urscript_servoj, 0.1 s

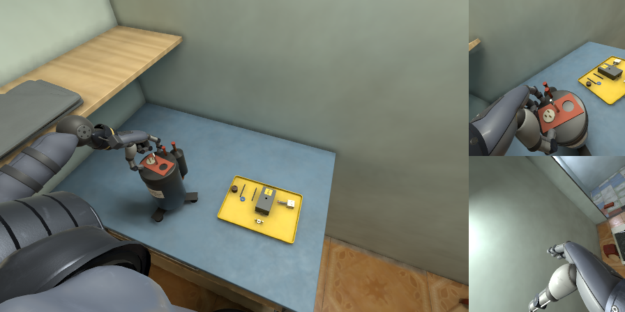R joints 31 120 19 130 -105 68 -15, 427 -343 1634, 94 33 -6, 31 -93 -21, 96, tips 15 -12 123, 21 106 124, 4 106 125, -13 107 122, -28 104 102. L joints -41 50 41 110 77 -58 -5, 361 492 1054, 1 -23 -97, -100 -4 0, 40, tips 15 -12 113, 15 -90 119, 6 -45 62, -10 -43 56, -22 -42 51. Torso joints 891. Base. Head 31 50. Camera 115 39 1598, 55 33 -76, 51 -86 0
servoj([0.5456, 2.0910, 0.3378, 2.2701, -1.8360, 1.1835, -0.2653]) # right
rq_move(0) # right
set_thumb([0.015, -0.012, 0.123]) # right
set_index([0.021, 0.106, 0.124]) # right
set_middle([0.004, 0.106, 0.125]) # right
set_ring([-0.013, 0.107, 0.122]) # right
set_little([-0.028, 0.104, 0.102]) # right
servoj([-0.7140, 0.8753, 0.7226, 1.9198, 1.3386, -1.0096, -0.0909]) # left
rq_move(149) # left
set_thumb([0.015, -0.012, 0.113]) # left
set_index([0.015, -0.090, 0.119]) # left
set_middle([0.006, -0.045, 0.062]) # left
set_ring([-0.010, -0.043, 0.056]) # left
set_little([-0.022, -0.042, 0.051]) # left
set_torso([0.891])
set_base([0.000, 0.000, 0.0000])
set_head([0.5393, 0.8691])

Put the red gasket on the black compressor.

servoj([0.5541, 2.0862, 0.3346, 2.2711, -1.8341, 1.1870, -0.2706]) # right
servoj([-0.7276, 0.8934, 0.7809, 1.9514, 1.3567, -1.0620, -0.0582]) # left
rq_move(147) # left
set_thumb([0.015, -0.010, 0.115]) # left
set_index([0.015, -0.089, 0.118]) # left
set_middle([0.006, -0.045, 0.063]) # left
set_ring([-0.010, -0.043, 0.057]) # left
set_little([-0.022, -0.042, 0.052]) # left
set_base([0.000, 0.000, -0.0002])
set_head([0.5370, 0.8686])
